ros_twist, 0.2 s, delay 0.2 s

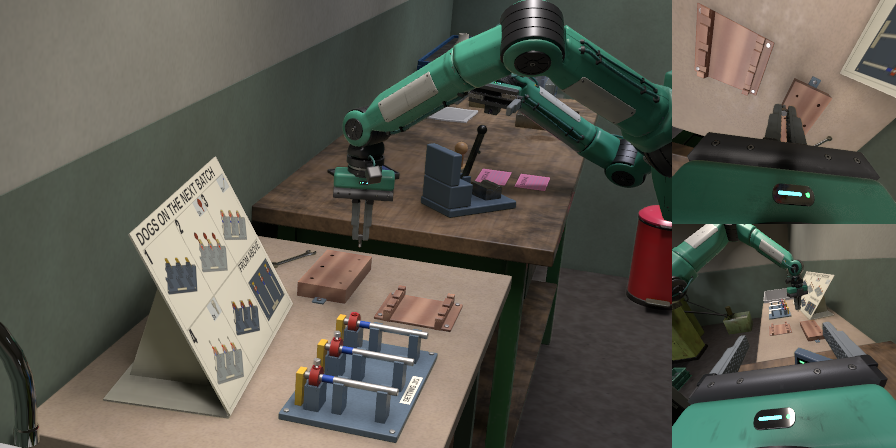R 591 -9 296, -19 98 -7, 98 19 7, 110. L 563 531 139, 0 -1 -100, 85 52 0, 8. Base. Camera -426 2154 812, 51 -79 -33, -83 -56 6

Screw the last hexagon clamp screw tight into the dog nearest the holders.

right_twist: {linear: {x: 0.000, y: 0.000, z: 0.000}, angular: {x: 0.00, y: 0.00, z: 0.00}}
right_gripper: {position: 0.110}
left_twist: {linear: {x: -0.084, y: 0.138, z: -0.003}, angular: {x: -0.02, y: -0.03, z: 0.70}}
left_gripper: {position: 0.000}
cmd_vel: {linear: {x: 0.000, y: 0.000}, angular: {z: 0.00}}
